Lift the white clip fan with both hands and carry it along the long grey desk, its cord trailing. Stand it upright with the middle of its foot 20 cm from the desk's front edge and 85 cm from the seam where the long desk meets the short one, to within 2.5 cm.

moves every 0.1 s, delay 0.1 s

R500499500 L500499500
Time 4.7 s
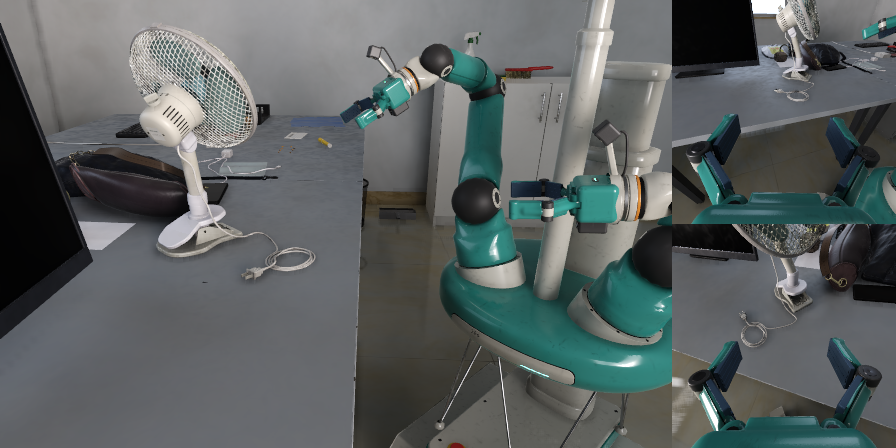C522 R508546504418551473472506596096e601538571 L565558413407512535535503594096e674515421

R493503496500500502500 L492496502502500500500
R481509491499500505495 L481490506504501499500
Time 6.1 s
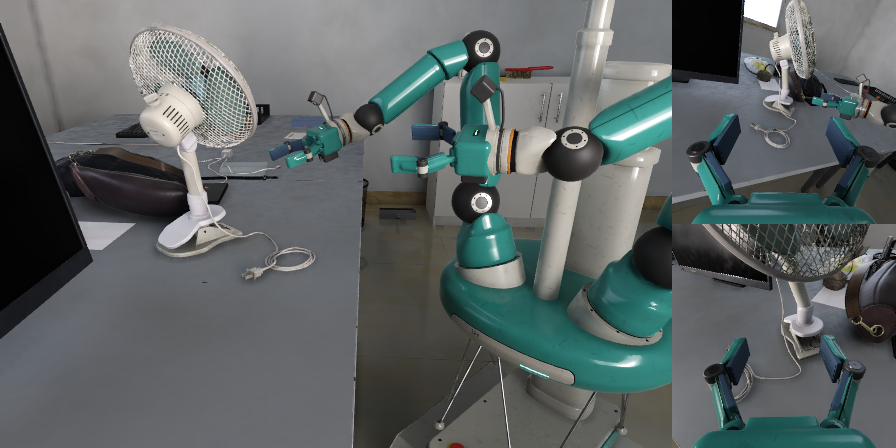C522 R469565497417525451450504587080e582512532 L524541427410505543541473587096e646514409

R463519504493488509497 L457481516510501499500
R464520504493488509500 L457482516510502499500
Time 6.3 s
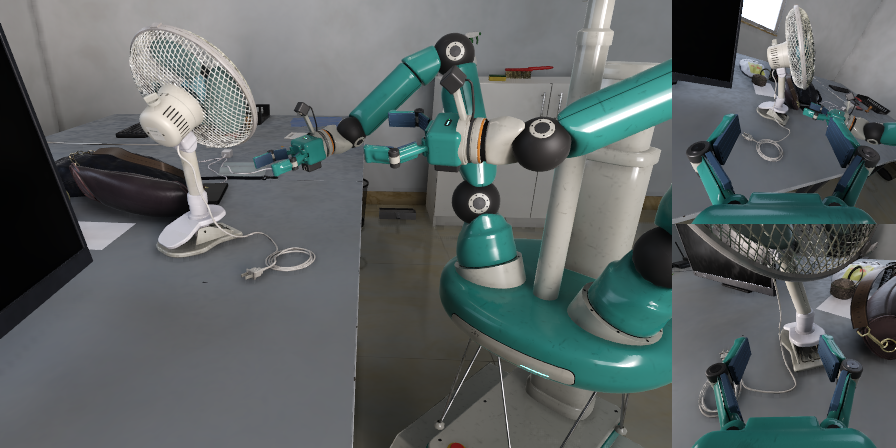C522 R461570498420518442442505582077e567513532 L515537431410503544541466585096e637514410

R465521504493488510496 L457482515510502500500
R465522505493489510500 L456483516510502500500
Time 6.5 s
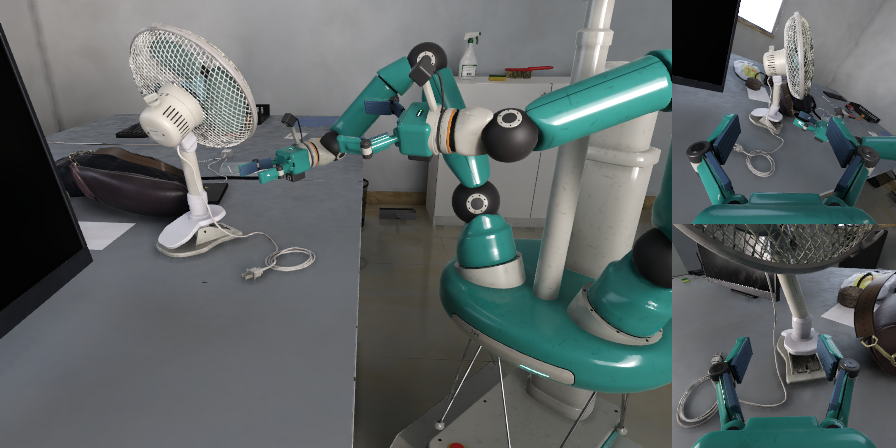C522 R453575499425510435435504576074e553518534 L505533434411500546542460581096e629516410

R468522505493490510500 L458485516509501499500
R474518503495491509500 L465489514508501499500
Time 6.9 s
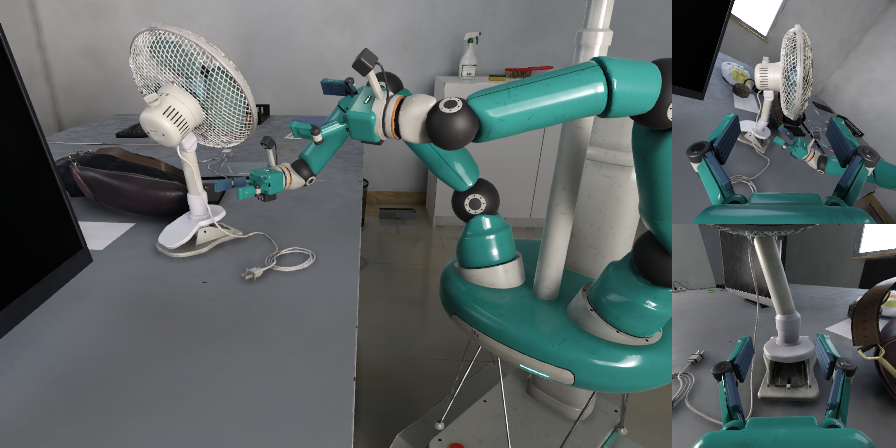C522 R440584501435494424424501565072e530534539 L488529441412496548543449575096e612521414

L497497502
hold
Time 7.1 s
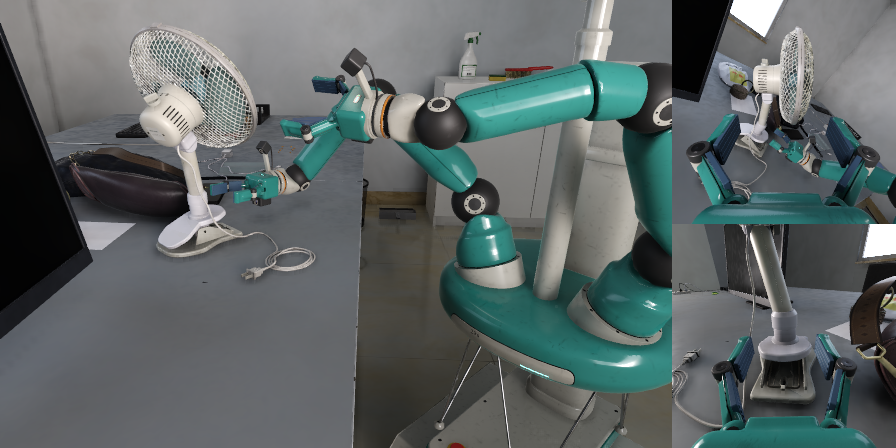C522 R439585501437492423423500563072e526538540 L486528442412495548543448574096e609522415

hold
hold
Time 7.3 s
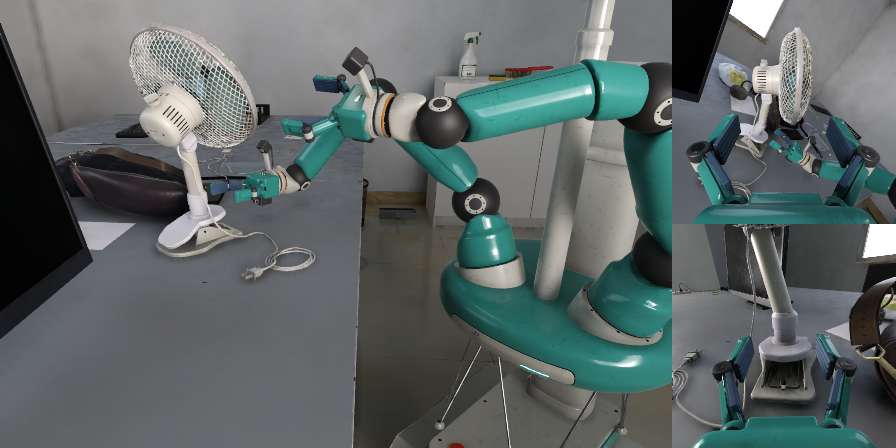C522 R439585501437492423423500564072e526538540 L487528442412495548543448574096e609522415

hold
R501497500 L501498500
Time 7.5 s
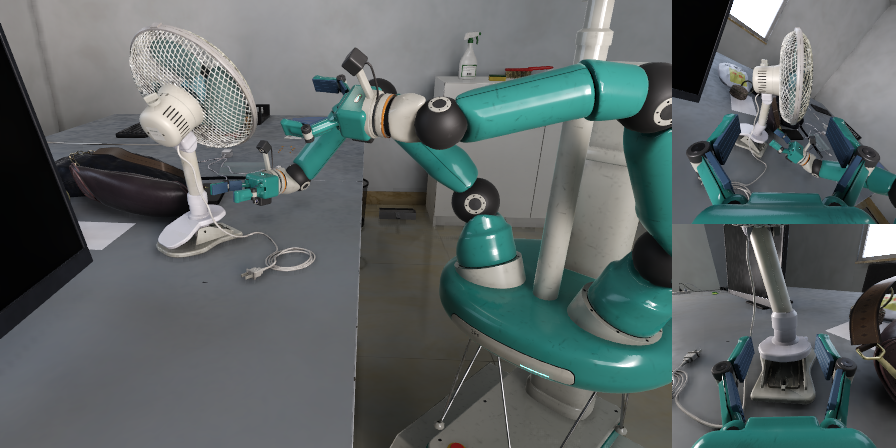C522 R439585501436492423423500564072e526538540 L486528442412495548543448574096e609522415

L501497500
hold
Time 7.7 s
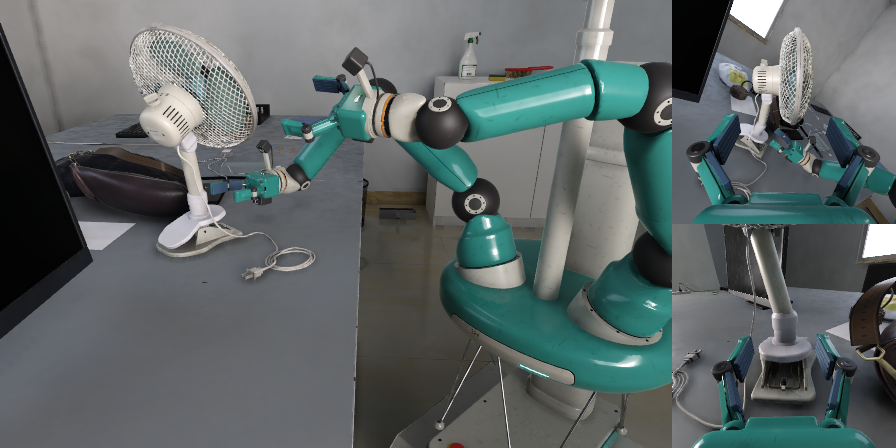C522 R439585501436492423423500564072e527538540 L487528442412495548543448574096e609522415

hold
hold
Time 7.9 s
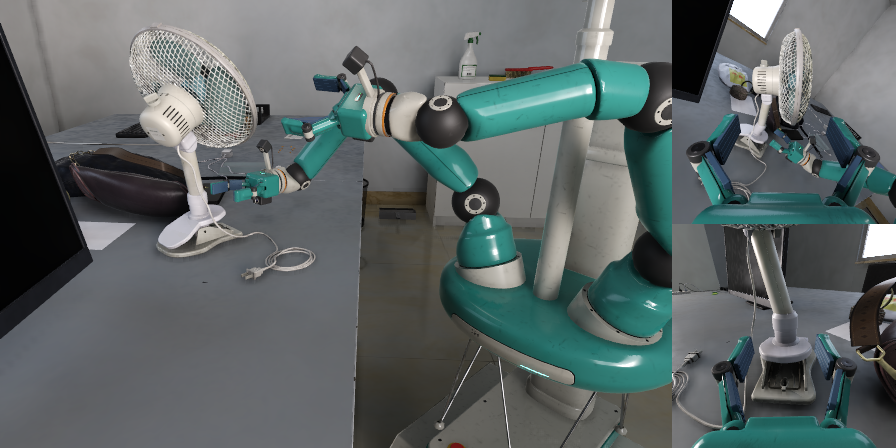C522 R439584501436492423423500564072e527538539 L487528442412495548543448574096e609522415

R490499488
R480498476
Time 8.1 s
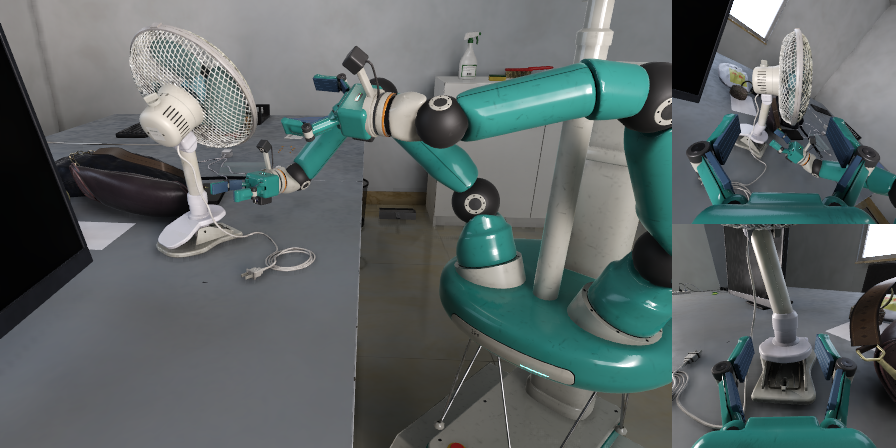C522 R439584500436492423423500564072e527538539 L487528442412495548543448574096e609522415

R475498469
R475497469
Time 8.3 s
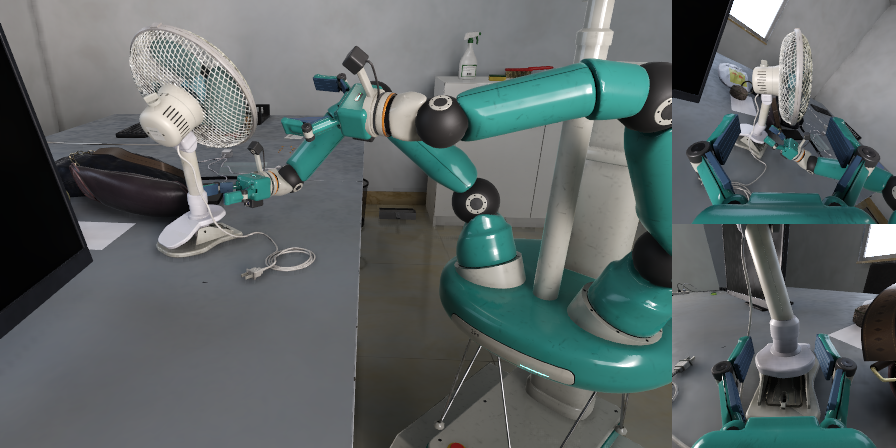C522 R433584494437492423423500564072e524539537 L487528442412495548543448574096e609522415

R480497475
R487497483
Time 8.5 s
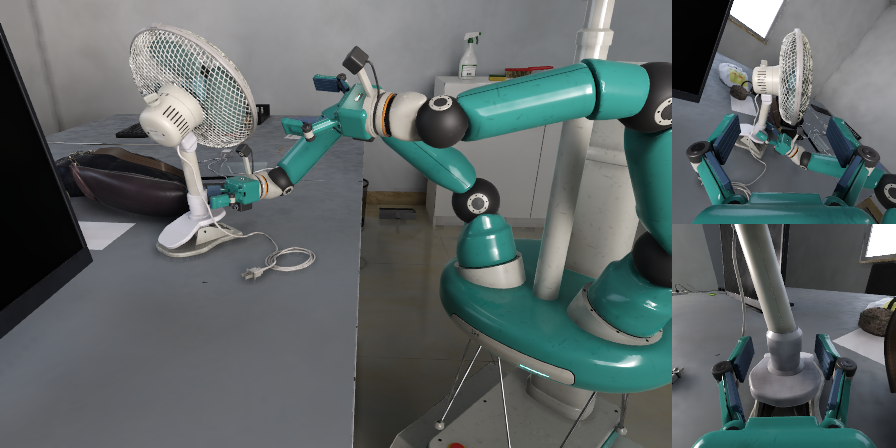C522 R428584488437492423423500563072e521542534 L487528442412495548543448574096e609522415

R494498492
hold
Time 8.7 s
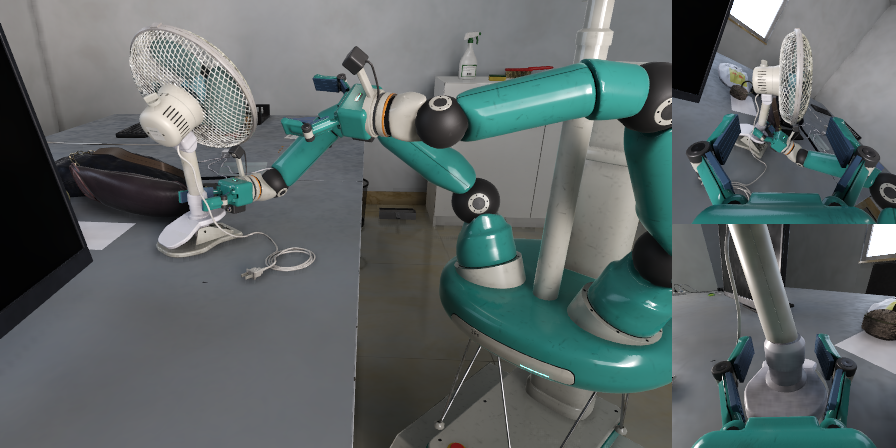C522 R426584485437492423423500564072e519543532 L487528442412495548543448574096e609522415

R500499501
R500499501500500500460
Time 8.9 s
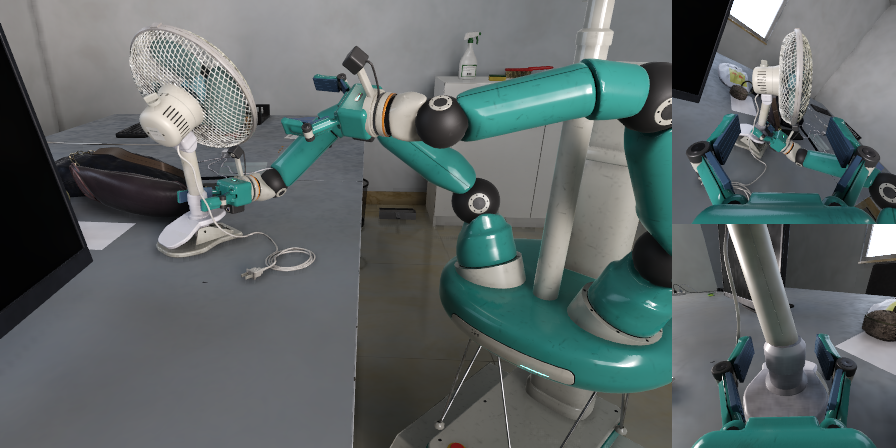C522 R425584484436492423423500564072e519543532 L487528442412495548543448574096e609522415

R500499501500500500460
R501499500500500500460
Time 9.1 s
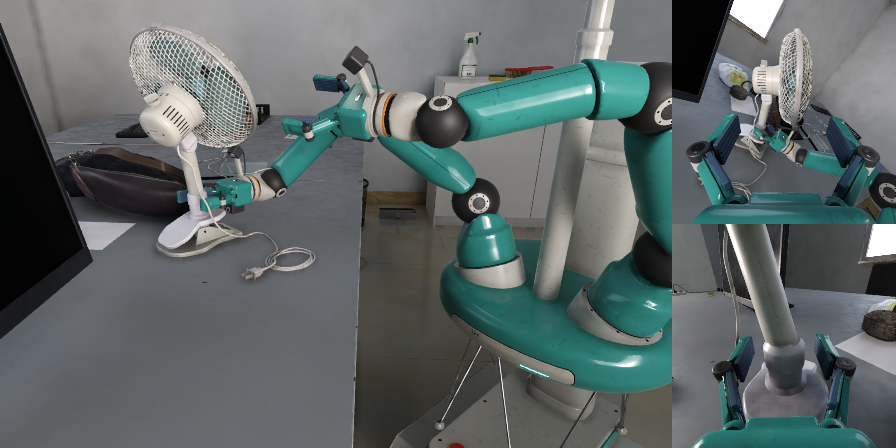C522 R425584485437492423423500564068e519543532 L487528442412495548543448574096e609522415

R501498500500500501460
R500498500500500501460
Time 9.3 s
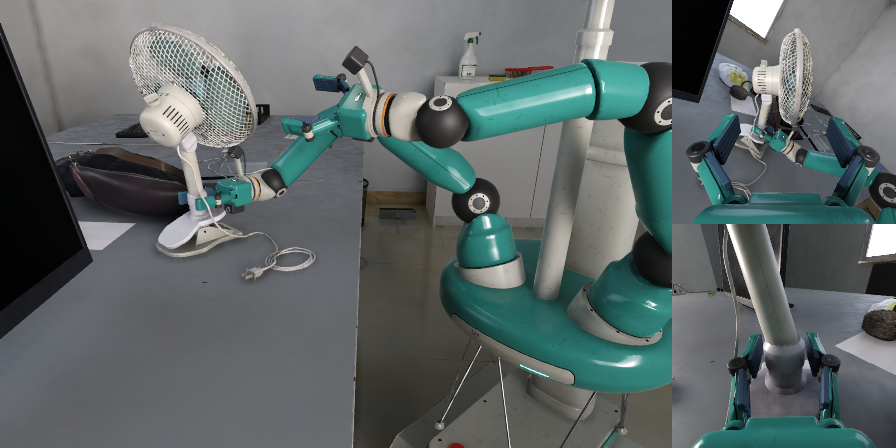C522 R425584485436492423423500564044e519543532 L487528442412495548543448574096e609522415

R500498500500499500461
hold
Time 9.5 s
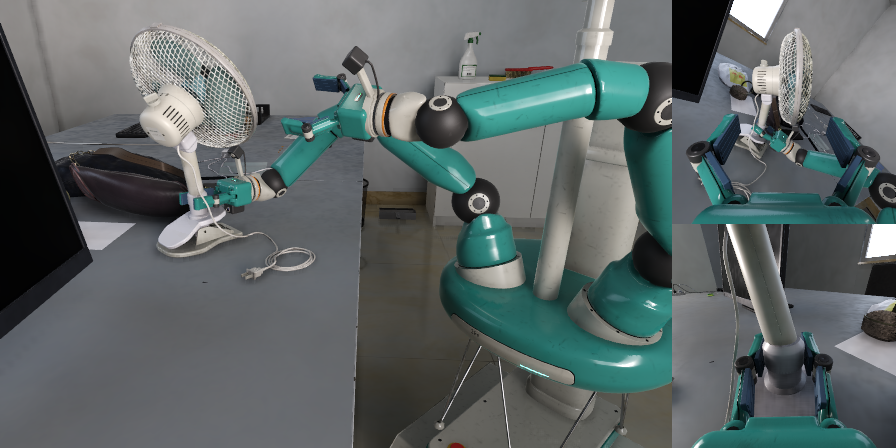C522 R425584485436492423423500564039e519543532 L487528442412495548543448574096e609522415

hold
R505498495
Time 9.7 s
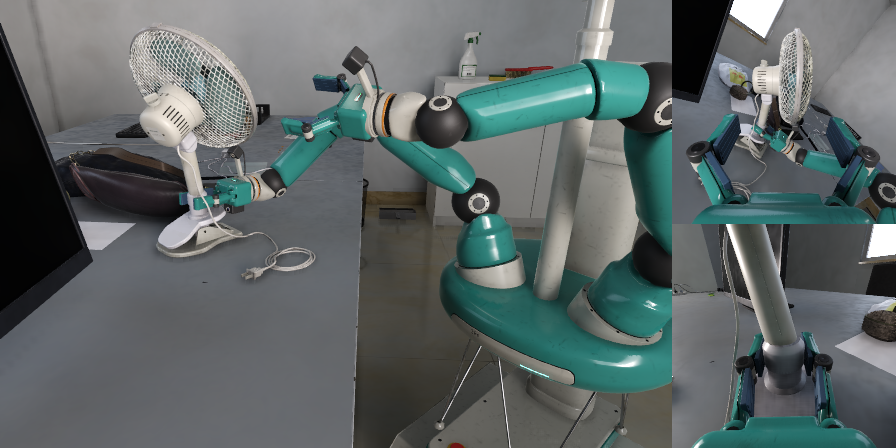C522 R425584485437492423423500563039e519544532 L487528442412495548543448574096e609522415

R510498490499500499500 L501499501
R518499481
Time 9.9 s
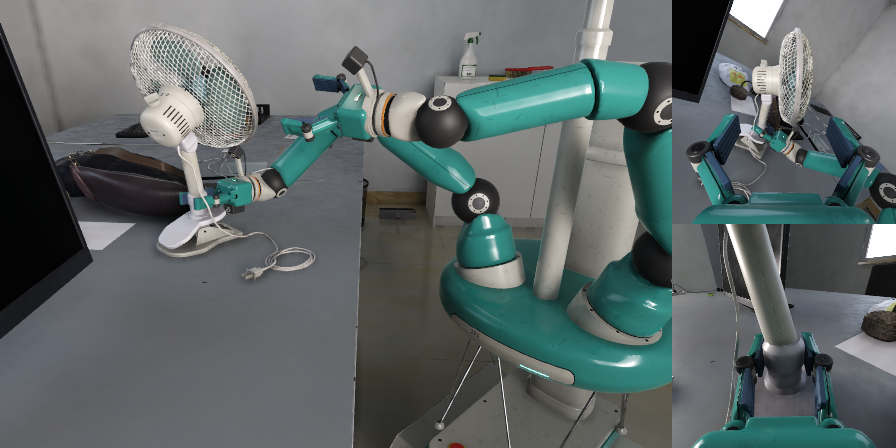C522 R426584484436492423423500564039e519543532 L486528442412495548543448574096e609522415

R523498476 L502500500
R526499471 L501500501
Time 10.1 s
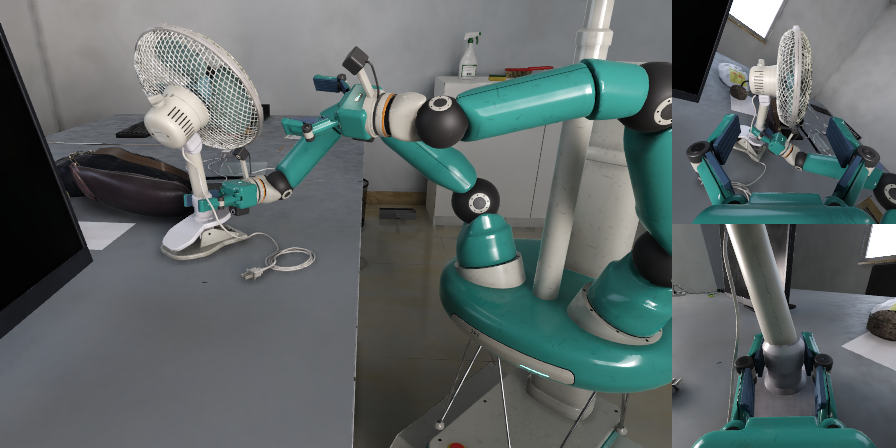C522 R430584480436492424424500564040e520541531 L487528442412495548543448574096e609522415

R528499469 L501500501
R526499471 L501500501
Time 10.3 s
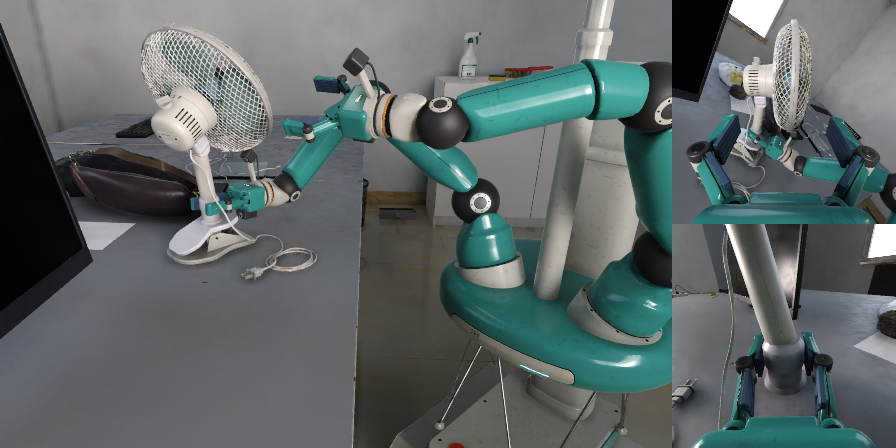C522 R435584475436492424424500565040e522538529 L487528443412495548543448574096e609522415

R523499474 L502500501
R518499480
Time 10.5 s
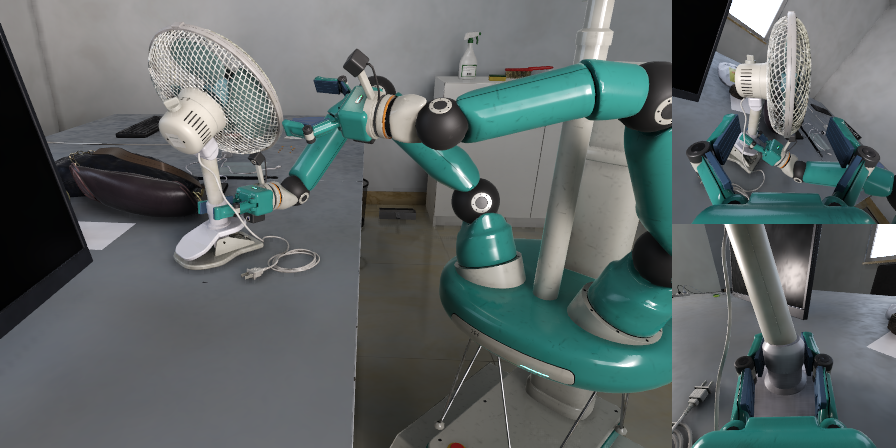C522 R440584469436492424423500564040e524536528 L487528443412495548543448574096e609522415

R513499485
R507499492
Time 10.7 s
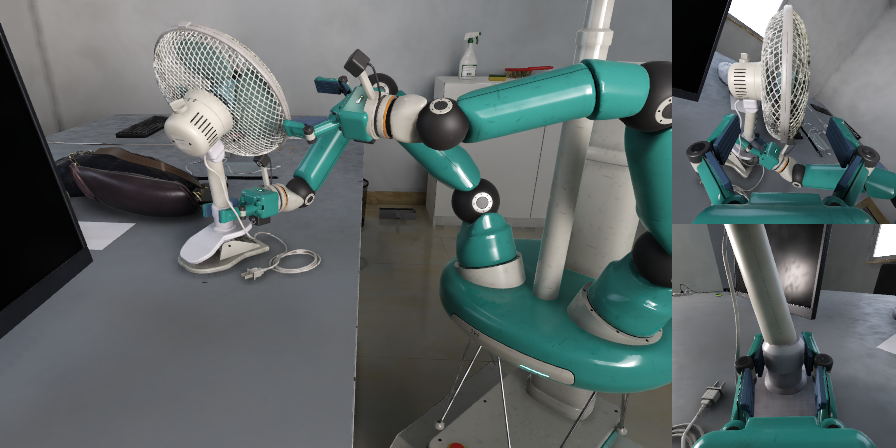C522 R443584466436492424423500564040e525534526 L487529443412495548543448574096e610522415

R504499495
hold
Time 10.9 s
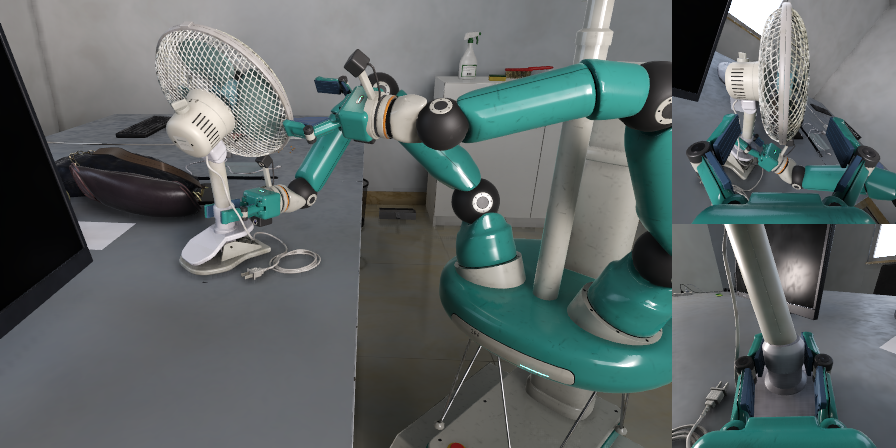C522 R444584465436492424423500564040e526534526 L487529443412495548543448574096e610522415

L501499500
L499499501
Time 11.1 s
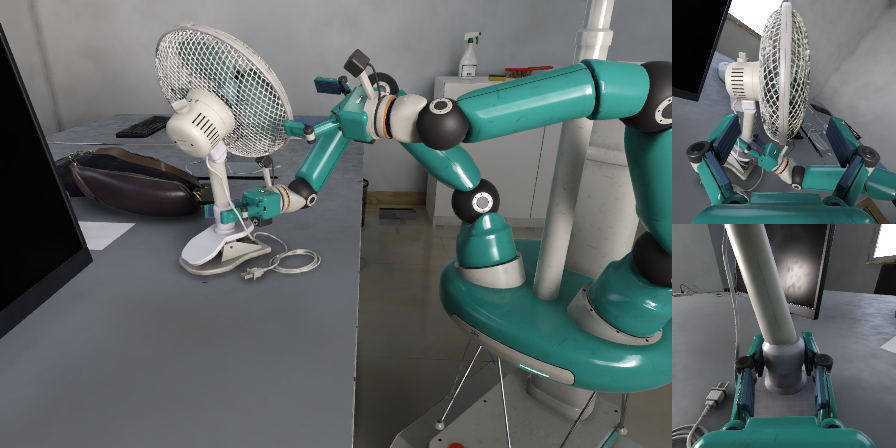C522 R444584465436492424423500564040e526534526 L487529443412495548543448574096e610522415

L491499506
L481499510
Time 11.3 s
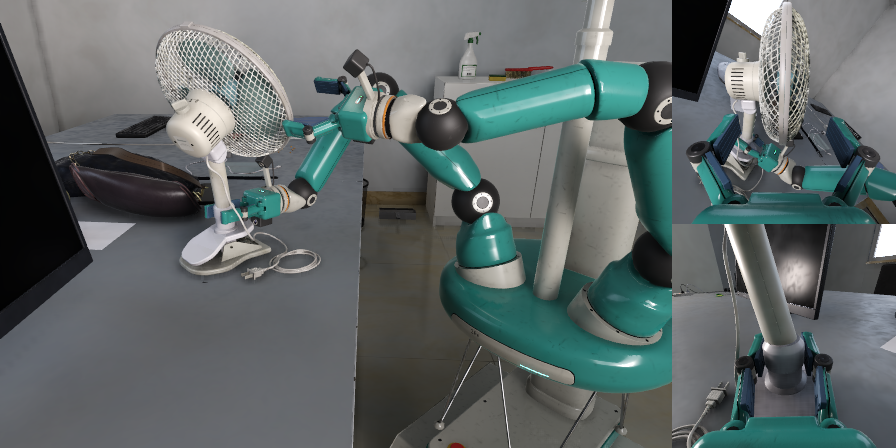C522 R444584465436492424423500564040e525534526 L486529443412495548543448574096e609522415

L475498514500501501500
L474497514
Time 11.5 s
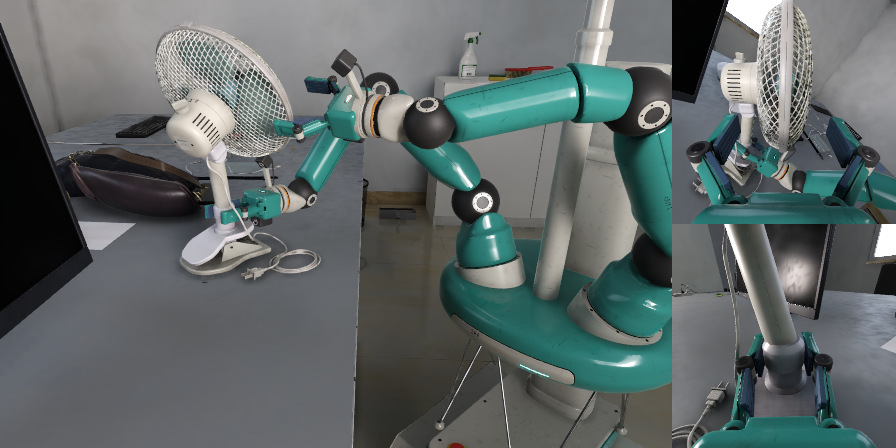C522 R444584465436492424423500564040e525534526 L481529446412495548543448574096e605524416

L480498511
L487498507501500500500
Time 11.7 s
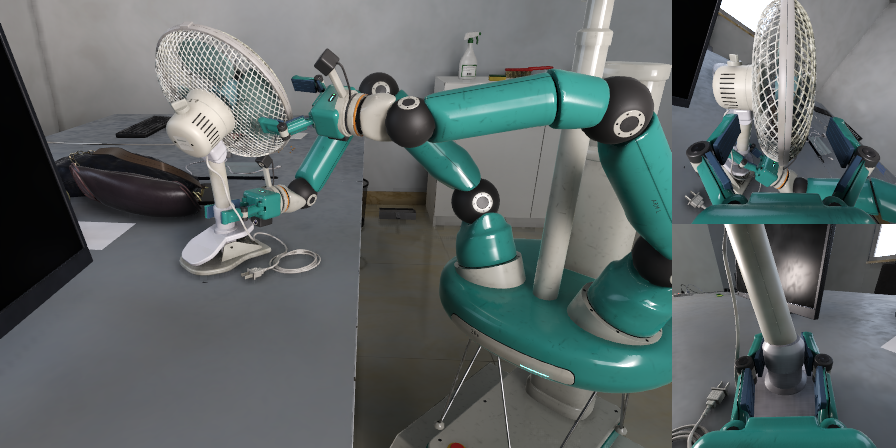C522 R444584465436492424423500564040e526534526 L476528449413495549544449574096e600527419

L494497503
hold
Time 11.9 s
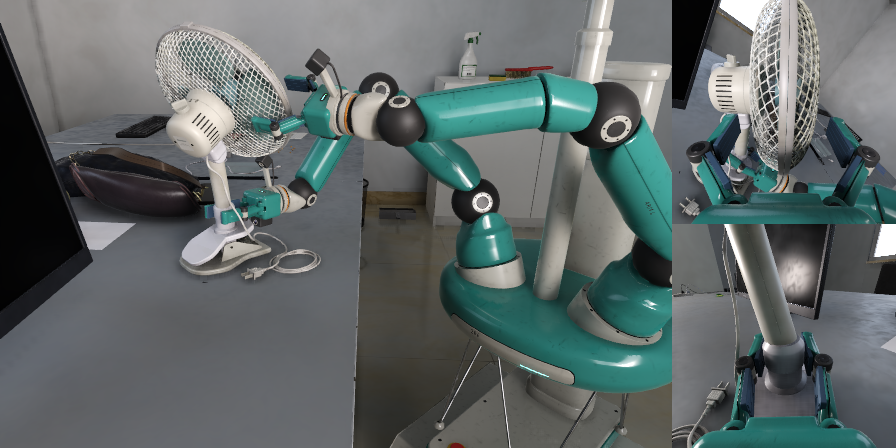C522 R444584465436492423423500564040e526534526 L473528451413495549544448573096e597529420

hold
L501498500500500501460
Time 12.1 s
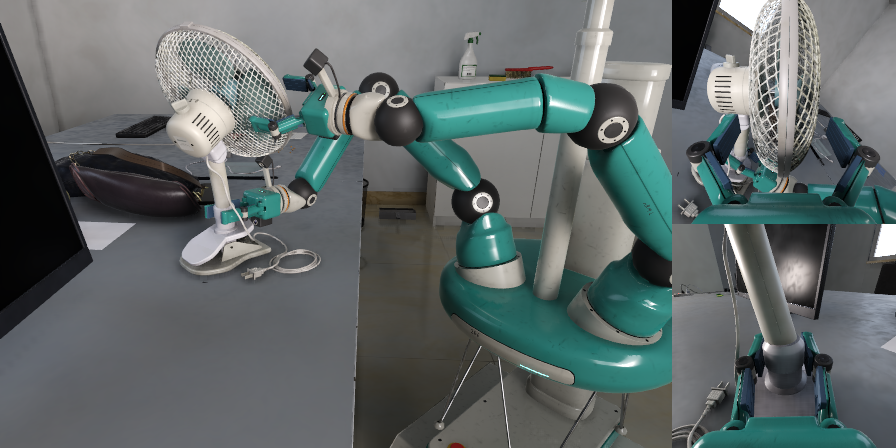C522 R444584465436492423423500564040e526534526 L473528451413495549544448573096e596529420

L501498500500500500460
L501499500500500500460
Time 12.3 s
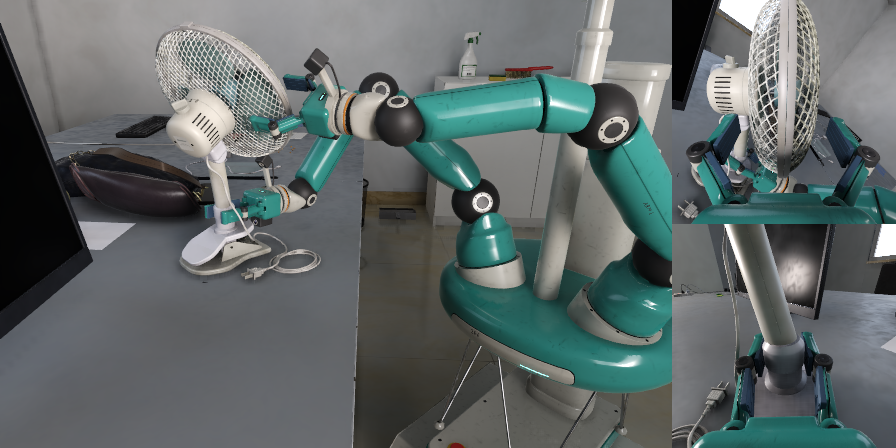C522 R444584465436492423423500564040e526534526 L473528451413494549545448573096e596529420

hold
L501499500500500500460
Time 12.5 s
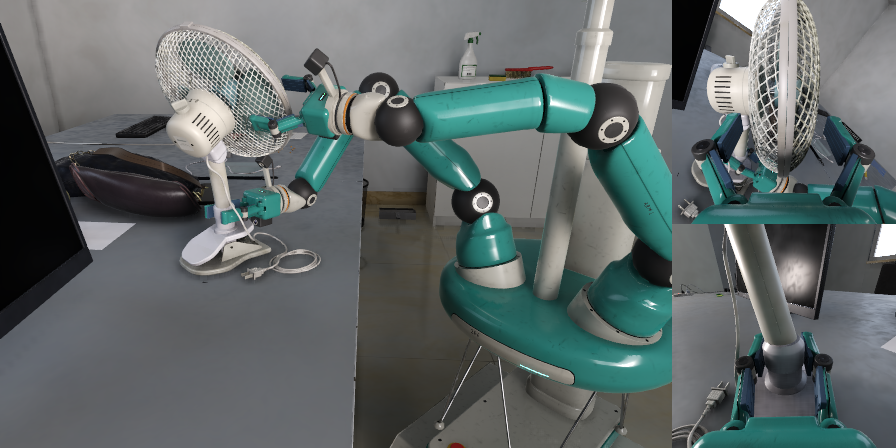C522 R444584465436492423423500564040e526534526 L473528451413494549544448573087e596529420

L501499500500500500460
L501498500500501500490
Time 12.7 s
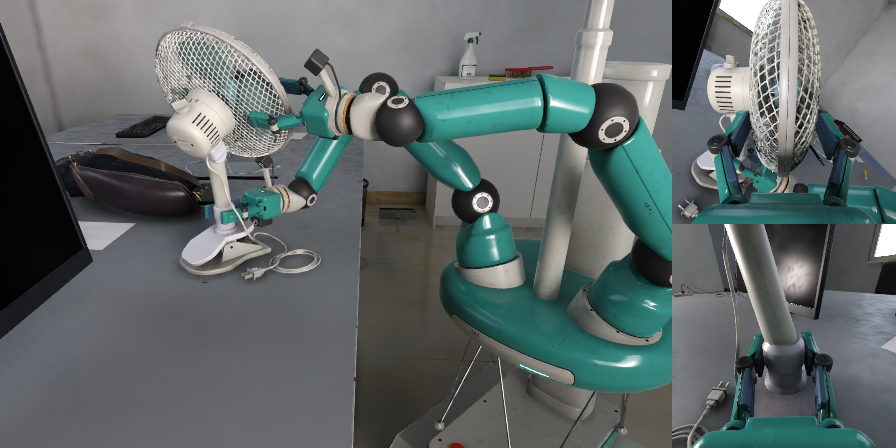C522 R444584465436492423423501564040e525534526 L473528451413494549544448573076e596529420

L501498500500501500490
L501498500500500500490
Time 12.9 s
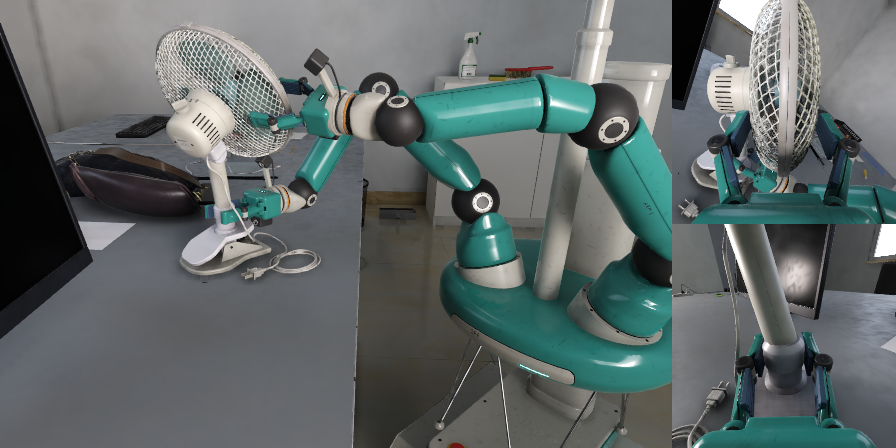C522 R444584465436492424423501564040e525534526 L473528451413494549545448573076e596529420

hold
hold
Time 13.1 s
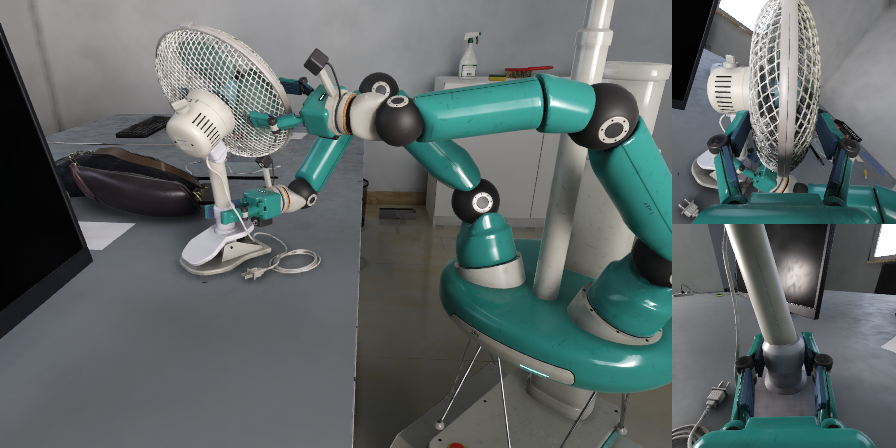C522 R444584465436492423423501564040e526534526 L473528451413495549544448573076e596529420

hold
hold
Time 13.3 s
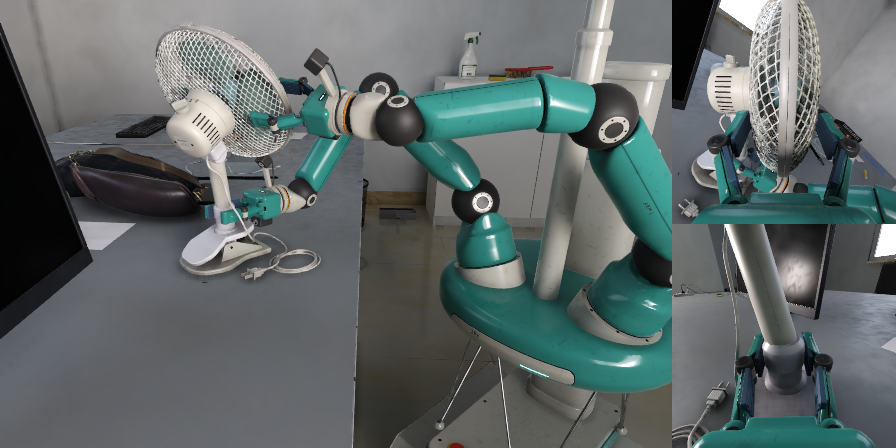C522 R444584465436492423423501564040e525534526 L473528451413495549544448573076e596529420

R502493498500499500500 L501493500500499500500
R502487497501499501500 L502486499500498500500
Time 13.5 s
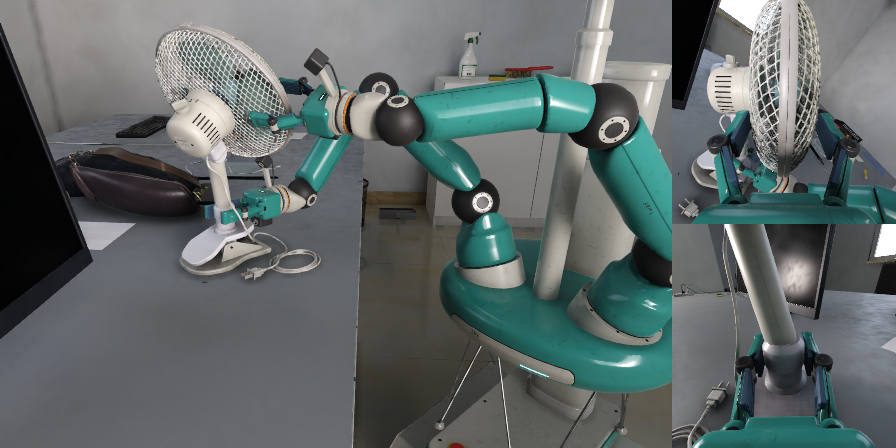C522 R444584465436492423423501564040e525534526 L473528451413495549544448573076e596529420

R502476495 L503475497
R503467492500500502500 L505467494499499501500
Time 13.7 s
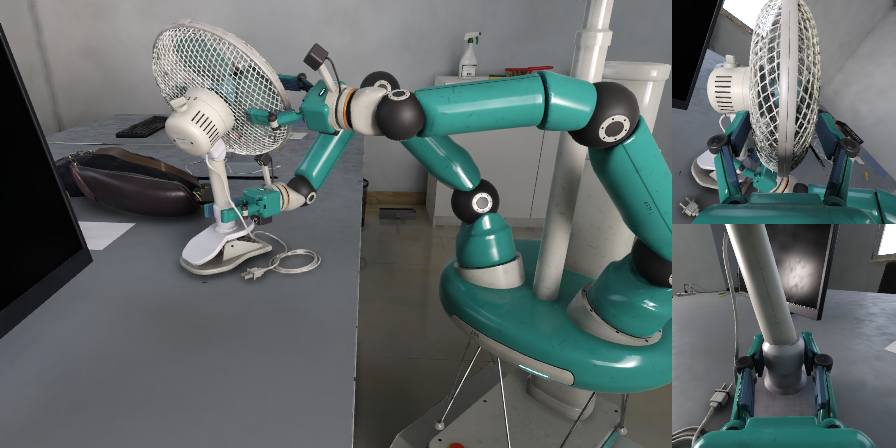C522 R444582464437493422422501563040e526533526 L473526450412496547542448574076e597529421

R503468487500499501500 L506468489500498501500
R503474484500498501500 L506473486500497501500
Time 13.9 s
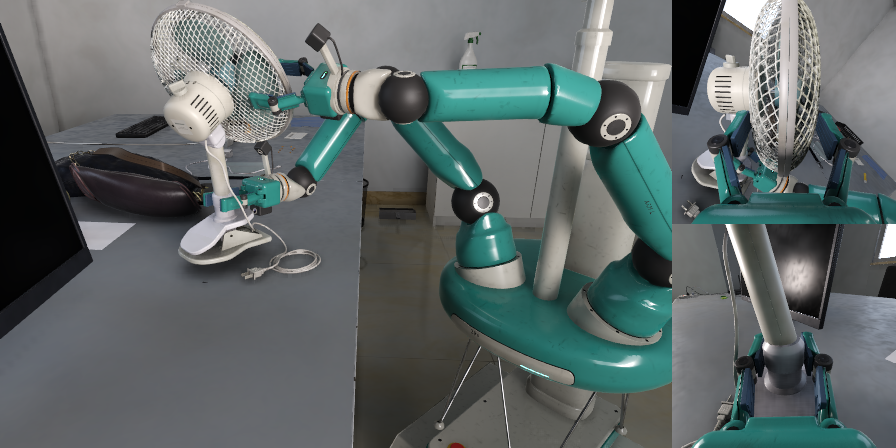C522 R445575462438492422422501562040e529530525 L474519448412496547542448575076e597528421

R502484489 L504483490
R502492497500500501500
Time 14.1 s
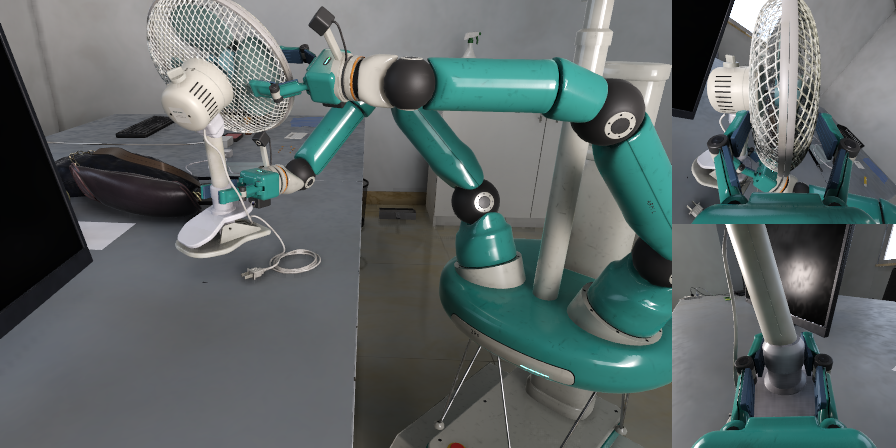C522 R445570458440493421420500561039e532528525 L475515445411496545540448575076e598528420

hold
R501497501
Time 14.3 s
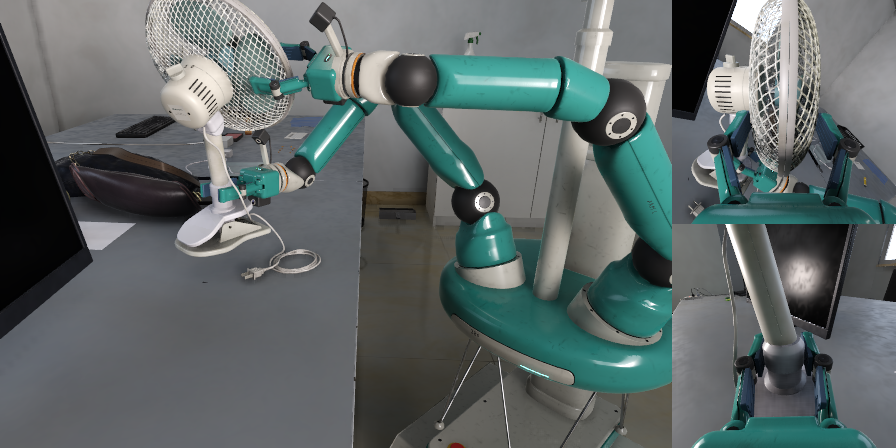C522 R445570458439493421421500561039e532528524 L475514445411496545540448575076e598528420

hold
hold
R503490490500499502500 L504490491500498501500
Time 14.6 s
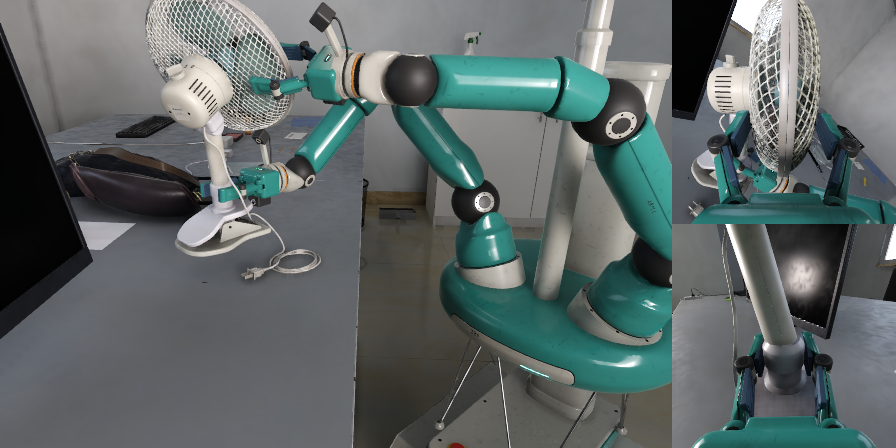C522 R445570458439493421421500561039e532528524 L475514445411496545540448575076e598528420

R505484477500497502500 L507484480500496501500
R508482464500496502500 L511481469500495501500
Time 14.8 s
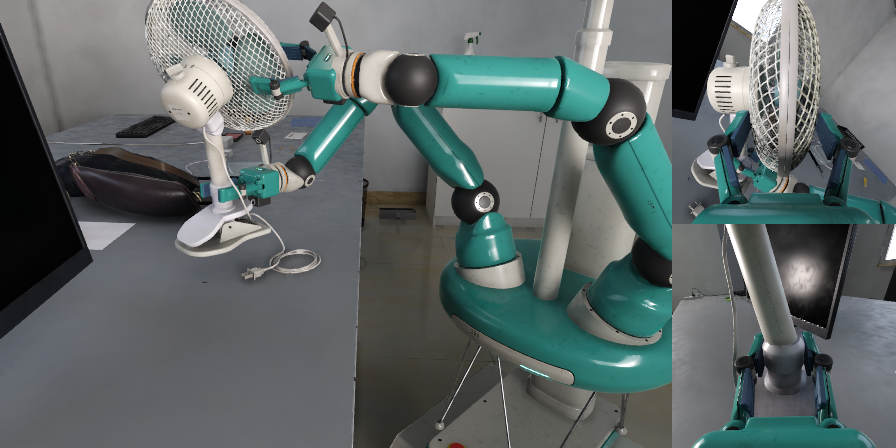C522 R445569456440493420420501560039e532528524 L475514444410496544540448576076e599527420

R510485457500494502500 L512485463500494500500
R510491453500493501500 L513490460500493500500
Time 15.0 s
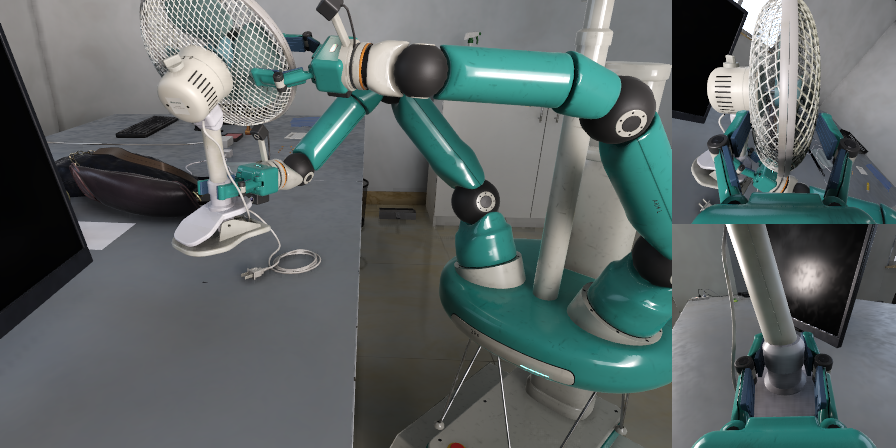C522 R447566449443492418418500557039e532527521 L477510437409495541537448577076e601526418

R511496451500493501500 L513495459500492501500
R511501452499494501500 L513500460499493501500
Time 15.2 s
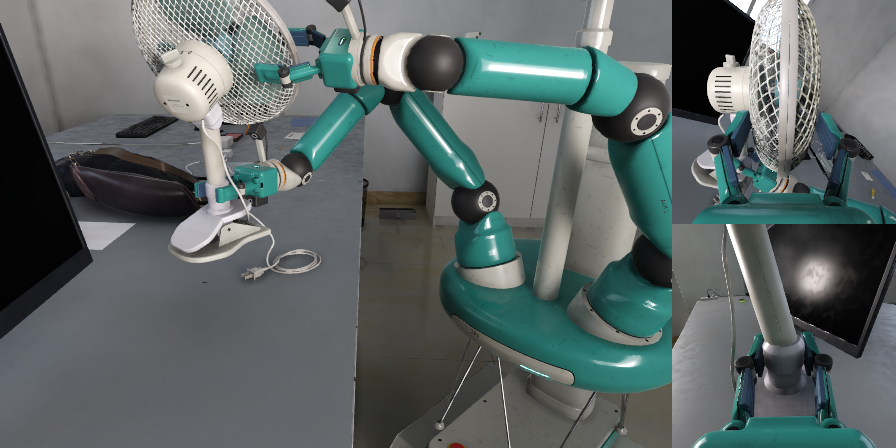C522 R449564438447493415415500553039e531528517 L479508428407496536533448579076e604525415

R510506453499494501500 L513505461499493500500
R510510454500494502500 L512509461500493500500
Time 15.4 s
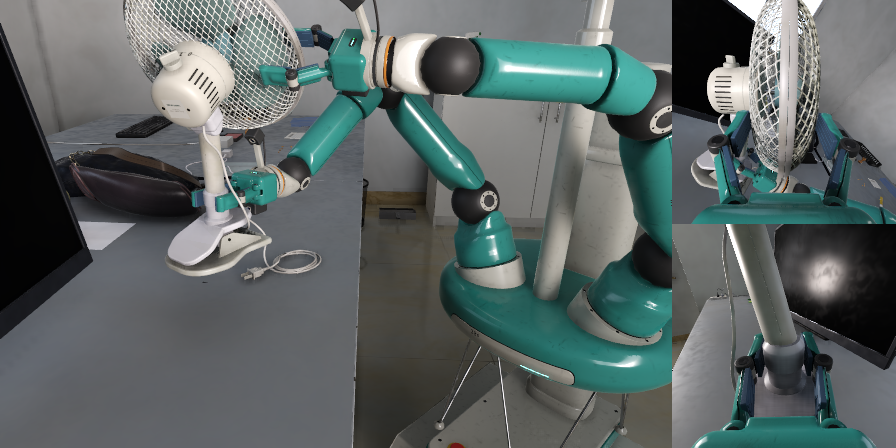C522 R451565427452493413413501548039e529529513 L482509419405496531529448580076e607524412

R510513455500494502500 L512512462500493501500
R510515455500494502500 L512514463499493501500
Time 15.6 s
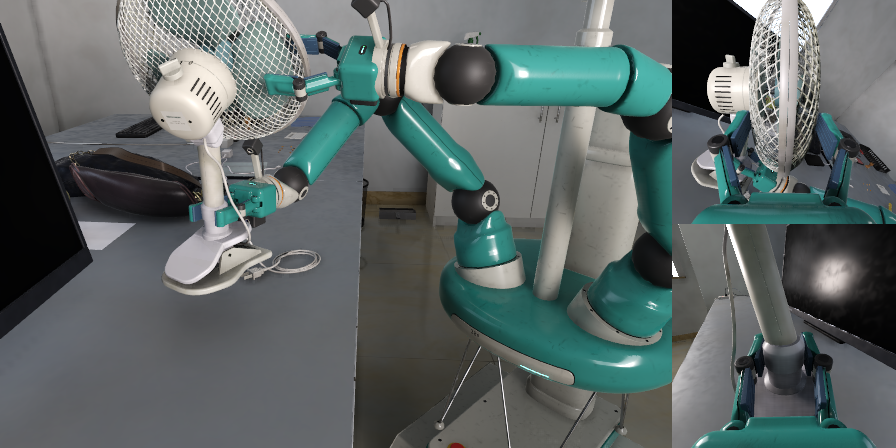C522 R453567417456493410410500544039e525532507 L484511410404496526525448582076e610523409

R510517456500494501500 L511516464499493500500
R509517462500495501500 L510516468499494500500
